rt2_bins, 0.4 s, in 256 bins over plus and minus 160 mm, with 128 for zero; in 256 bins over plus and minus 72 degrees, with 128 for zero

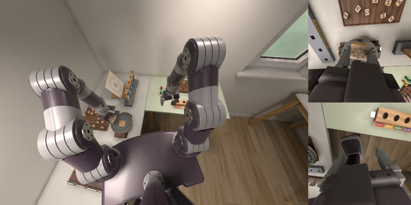R 357 -208 1008, 0 0 -100, 0 -100 0, 94. L 364 227 932, 0 1 -100, 83 -56 0, 51. Base. Camera 8 -16 1644, 50 -12 -86, -23 -97 0

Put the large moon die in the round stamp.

0 128 128 128 128 128 128 0 112 91 116 127 128 149 144 128 128 128
